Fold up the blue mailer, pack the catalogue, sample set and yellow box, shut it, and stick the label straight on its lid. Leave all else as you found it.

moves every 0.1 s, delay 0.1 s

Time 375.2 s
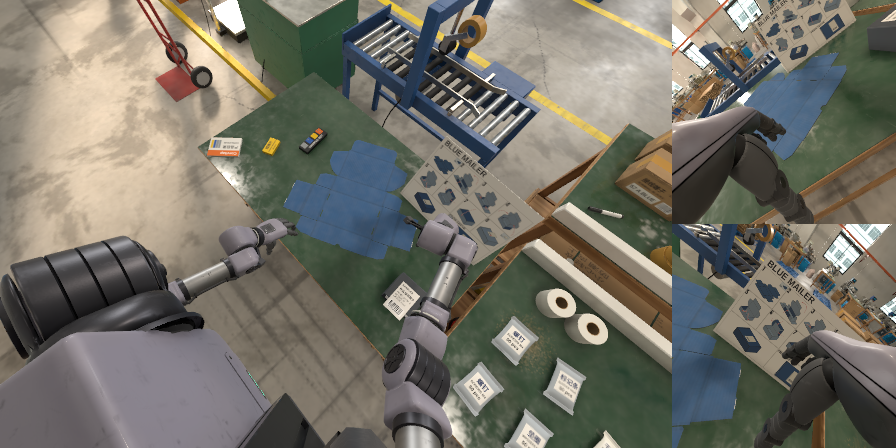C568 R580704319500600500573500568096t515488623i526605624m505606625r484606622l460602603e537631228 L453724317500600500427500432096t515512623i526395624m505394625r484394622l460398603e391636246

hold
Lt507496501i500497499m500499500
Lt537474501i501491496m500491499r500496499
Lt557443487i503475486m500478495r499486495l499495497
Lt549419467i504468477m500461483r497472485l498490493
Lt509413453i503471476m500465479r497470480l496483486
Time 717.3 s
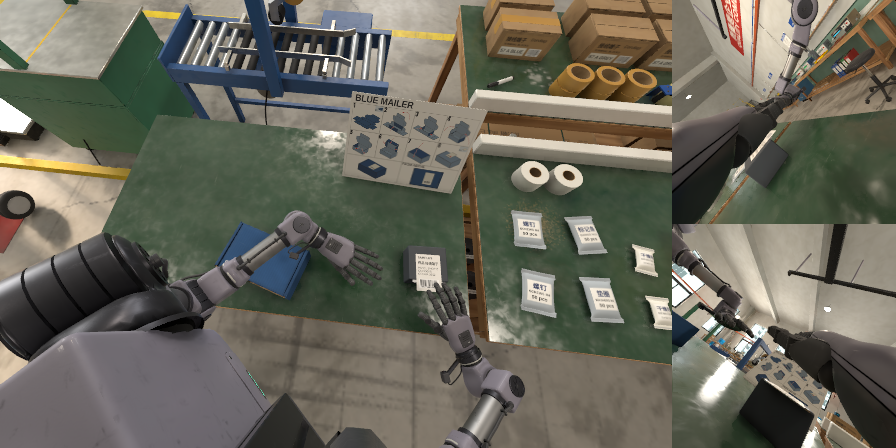C568 R572700262464553576477415548042t575579591i529631610m505641613r483620615l458612594e546649174 L514701290548587487429547553028t555396575i530360601m505347601r480356598l456378586e420651257

Rt447439516i498484508m500479505r503461452l509451460
Rt463467500
Rt485487497l500498489
Rr500500495l500499494
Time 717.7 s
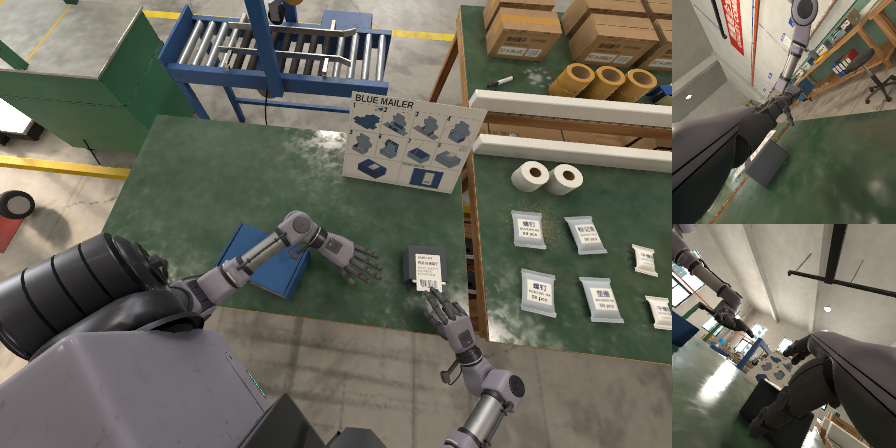C568 R572700262464553577477415548096t522493625i526607624m505607625r489540571l473538566e546649174 L514701290548587487429547553028t555396575i530360601m505347601r480356598l456378586e420651257

Rr500501496l500500496
Rt499502500i500496501m500499500
R501500502t500506501i499493501m500495500
R502500504500499500500t500509502i499490501m500492500
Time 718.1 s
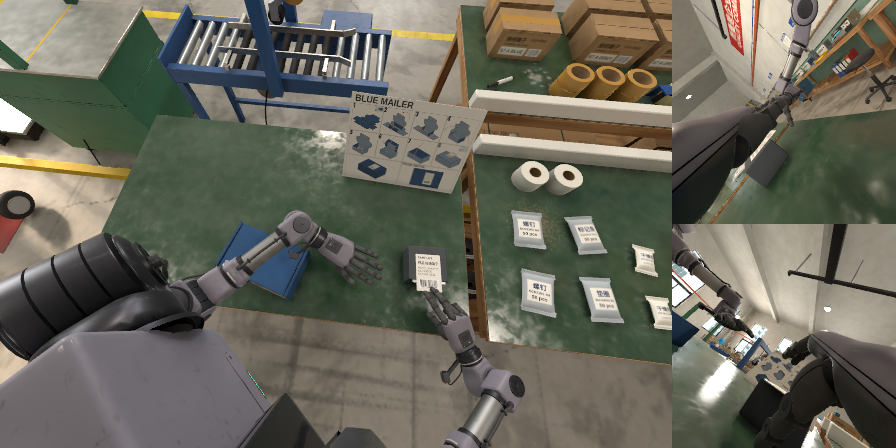C568 R572700262464553577477415548096t515488623i526604625m505606625r489540566l473537560e546649174 L514701290548587487429547553028t555396575i530360601m505347601r480356598l456378586e420651257

R502500504t500511501i499490500m500490500
Rt500511501i499490500m500489500
Ri499490500m500489500
Rt500505499i499490500m500489500
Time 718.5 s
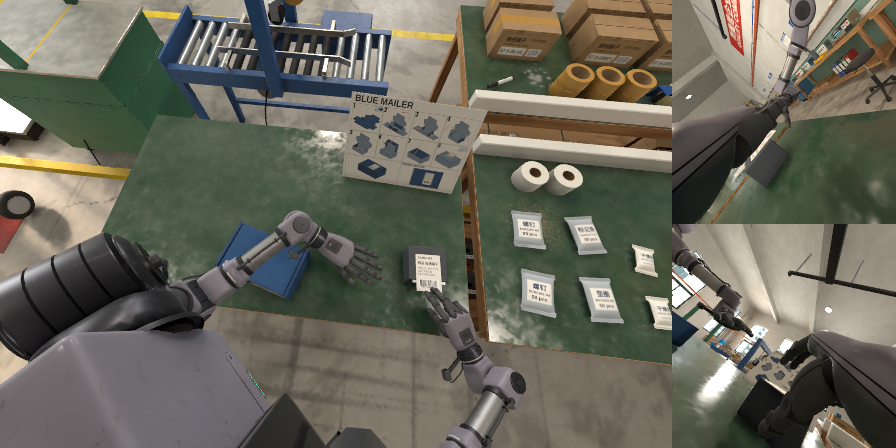C568 R572699263463553576477415548076t515501626i525591626m505595625r489540566l473537560e548649176 L514701290548587487429547553028t555396575i530360601m505347601r480356598l456378586e420651257

Rt500506499i499490500m500490500
Rt499509499i499490499m500489500
Rt499510500i499489500m500489500
Rt500511500i500495500m500489500
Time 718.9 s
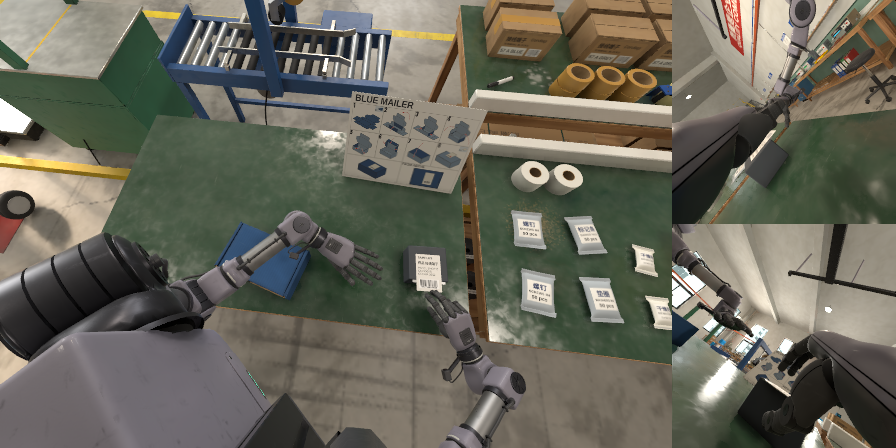C568 R572700263463553576477415548055t515509624i523578625m505581625r489540566l473537560e548649176 L514701290548587487429547553028t555396575i530360601m505347601r480356598l456378586e420651257

Rt500511500i500496500m500495500
Rt500499500m500499500
Rt501508499i499493499m500495499r500500499l500500498
Rt500501500i500499500m500499500r500499500l500500499
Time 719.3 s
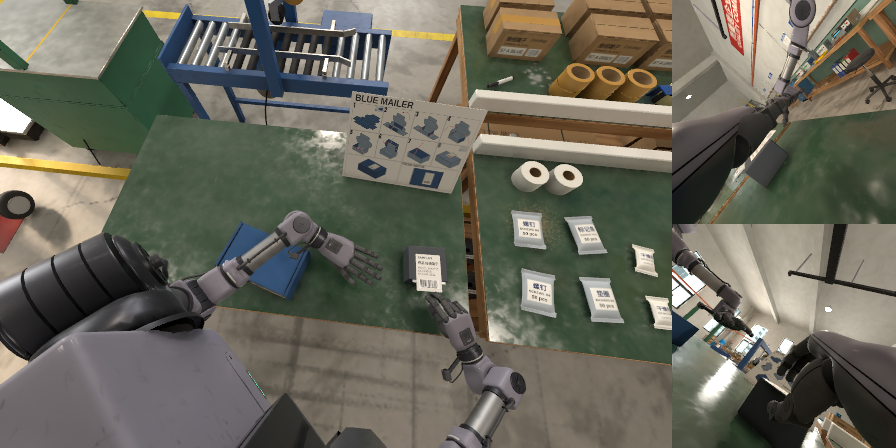C568 R572700263463553576477415548036t515520624i523572625m505572625r489540566l473537560e548649176 L514701290548587487429547553028t555396575i530360601m505347601r480356598l456378586e420651257

Rt500504500m500499500r500500501
Rt500510498i500497499m500495499r500500499
Rt500501500i500501500m500501500r500501500l500500501
hold
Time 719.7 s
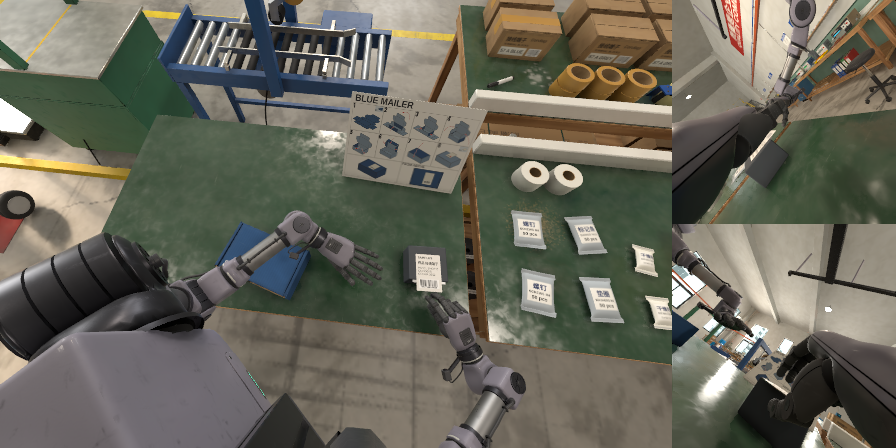C568 R572700263463553576477415548029t515525624i522569625m505569625r489540566l473537559e548649176 L514701290548587487429547553028t555396575i530360601m505347601r480356598l456378586e420651257

Rm500503501r500500501
hold
R500500501
R500501506
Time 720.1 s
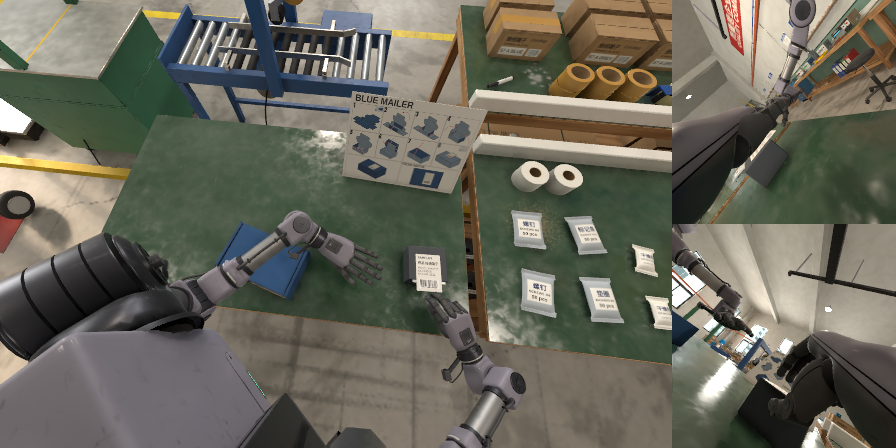C568 R572700263463553576477415548031t515524624i523570625m505570625r489540566l473537560e548649176 L514701290548587487429547553028t555396575i530360601m505347601r480356598l456378586e420651257

R501501511
R501501513
R502501513
R501502513
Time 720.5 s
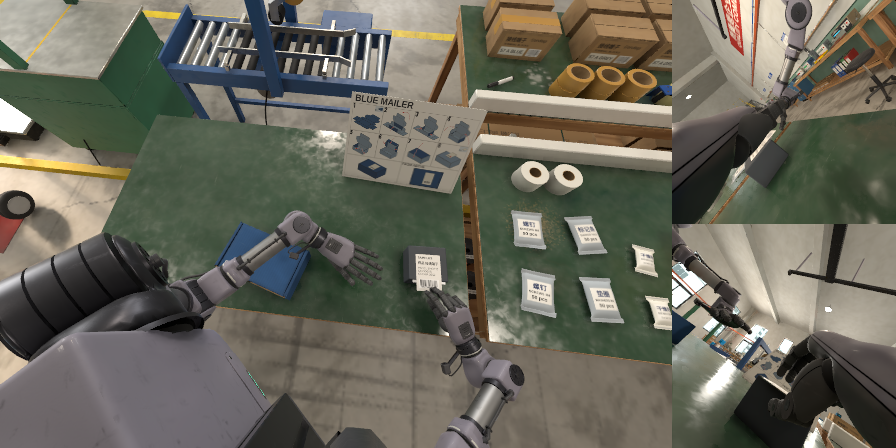C568 R573700267463553576477415548031t515524624i523570625m505570625r489540566l473537560e549648179 L514701290548587487429547553028t555396575i530360601m505347601r480356598l456378586e420651257

R501502513
R501502513
R501501512
R501500508
